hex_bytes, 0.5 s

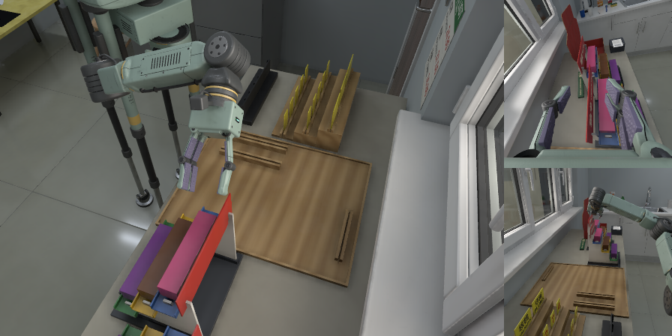R -85 532 412, -15 51 -85, -93 22 30, 60. Base. Camera 897, 0 76 64, 100 0 0

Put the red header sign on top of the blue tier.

89081D74C82685E82D7FF800800800
